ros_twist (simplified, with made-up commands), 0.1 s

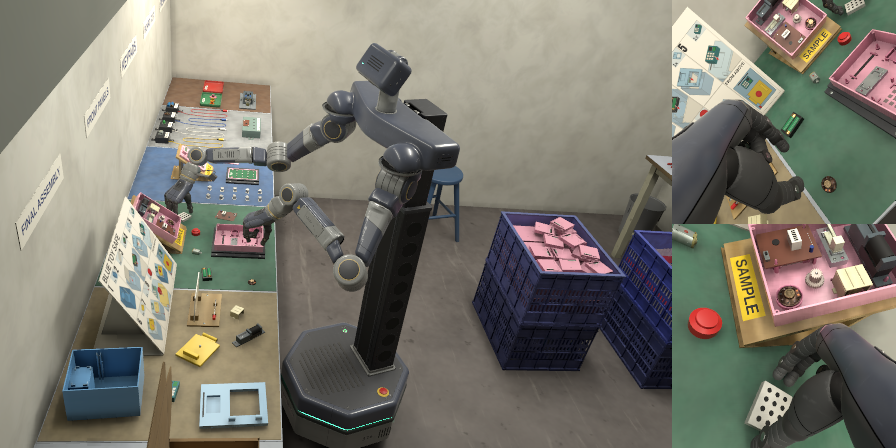R 591 -416 20, 0 1 -100, 84 54 0, 57, tips 15 -10 124, 21 62 126, 4 62 126, -10 40 66, -21 38 62. L 432 0 163, -1 0 -100, -82 57 0, 18, tips 15 -24 124, 15 -70 126, 6 -43 74, -10 -40 66, -21 -39 59. Base. Camera 963 1493 1255, -41 -74 -53, -91 40 13

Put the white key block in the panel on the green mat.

right_twist: {linear: {x: -0.006, y: 0.007, z: -0.009}, angular: {x: 0.00, y: 0.00, z: 0.00}}
right_gripper: {position: 0.057}
right_thumb: {thumb_x: 0.000, thumb_y: 0.000, thumb_z: 0.000}
right_index: {index_x: 0.000, index_y: 0.000, index_z: 0.000}
right_middle: {middle_x: 0.000, middle_y: 0.000, middle_z: 0.000}
right_ring: {ring_x: 0.000, ring_y: 0.000, ring_z: 0.000}
right_little: {little_x: 0.000, little_y: 0.000, little_z: 0.000}
left_twist: {linear: {x: 0.000, y: 0.000, z: 0.000}, angular: {x: 0.00, y: 0.00, z: 0.00}}
left_gripper: {position: 0.018}
left_thumb: {thumb_x: 0.000, thumb_y: 0.000, thumb_z: 0.000}
left_index: {index_x: 0.000, index_y: 0.000, index_z: 0.000}
left_middle: {middle_x: 0.000, middle_y: 0.000, middle_z: 0.000}
left_ring: {ring_x: 0.000, ring_y: 0.000, ring_z: 0.000}
left_little: {little_x: 0.000, little_y: 0.000, little_z: 0.000}
cmd_vel: {linear: {x: 0.000, y: 0.000}, angular: {z: 0.00}}
